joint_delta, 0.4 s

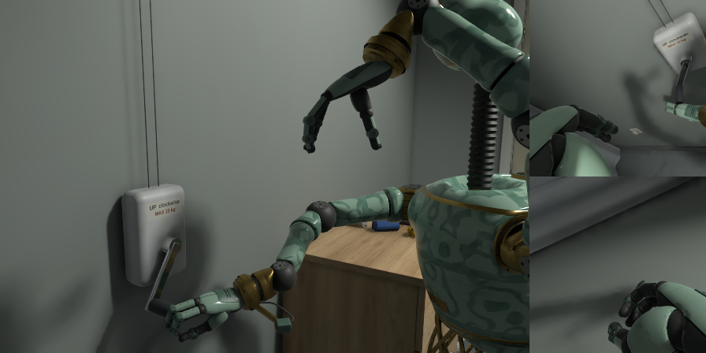R joints 86 7 71 64 5 43 -93, 611 9 991, 65 -2 -76, 70 39 60, 6, tips 16 50 97, 19 67 88, 4 71 94. L joints 154 21 78 59 113 101 -141, 382 122 1328, 0 0 -100, -100 0 0, 81, tips 13 10 103, 18 -89 104, 3 -89 105. Torso joints 725. Camera 596 645 1367, -19 -97 -15, -98 19 0

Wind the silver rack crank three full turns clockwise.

R492496488352499358503501t500500500i500500500m500500500 L502501500502500501501500
